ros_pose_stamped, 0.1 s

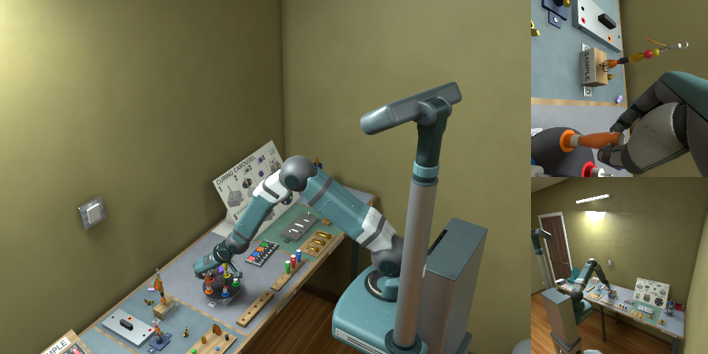R 660 136 123, 31 -32 -90, 72 69 0, 6, tips 15 32 125, 15 62 126, 6 44 74. Base. Camera -366 1064 1317, 54 -67 -51, -79 -61 -4
pose: {position: {x: 0.6604, y: 0.1358, z: 0.1231}, orientation: {x: 0.383, y: 0.896, z: -0.087, w: 0.208}}
gripper: {position: 0.0062}
thumb: {thumb_x: 0.0151, thumb_y: 0.0318, thumb_z: 0.1250}
index: {index_x: 0.0152, index_y: 0.0624, index_z: 0.1260}
middle: {middle_x: 0.0064, middle_y: 0.0436, middle_z: 0.0739}
base: {forward: 0.0000, left: 0.0000, turn_left: 0.000}

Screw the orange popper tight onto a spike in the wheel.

pose: {position: {x: 0.6613, y: 0.1347, z: 0.1233}, orientation: {x: 0.438, y: 0.883, z: -0.077, w: 0.153}}
gripper: {position: 0.0000}
thumb: {thumb_x: 0.0161, thumb_y: 0.0358, thumb_z: 0.1230}
index: {index_x: 0.0162, index_y: 0.0584, index_z: 0.1240}
middle: {middle_x: 0.0064, middle_y: 0.0436, middle_z: 0.0729}
base: {forward: -0.0002, left: 0.0000, turn_left: 0.000}
